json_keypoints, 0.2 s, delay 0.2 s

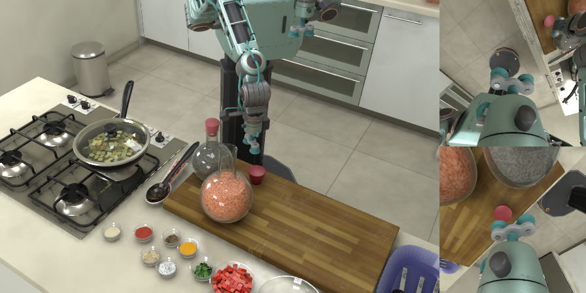R 622 -192 150, -1 0 -100, -98 -17 1, 40. L 488 -20 433, 0 0 -100, 0 -100 0, 40. Camera 1607 -517 999, -75 17 -64, 21 98 1
{"right": {"points": [623.7, -191.6, 269.5, 651.9, -186.3, 149.2, 592.8, -196.7, 149.8]}, "left": {"points": [487.7, -20.5, 553.4, 487.8, -50.4, 433.4, 487.8, 9.6, 433.4]}}

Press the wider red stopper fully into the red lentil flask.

{"right": {"points": [626.9, -182.1, 238.4, 655.9, -176.3, 118.3, 596.8, -186.7, 118.5]}, "left": {"points": [488.2, -20.3, 553.1, 488.2, -50.3, 433.1, 488.2, 9.7, 433.2]}}
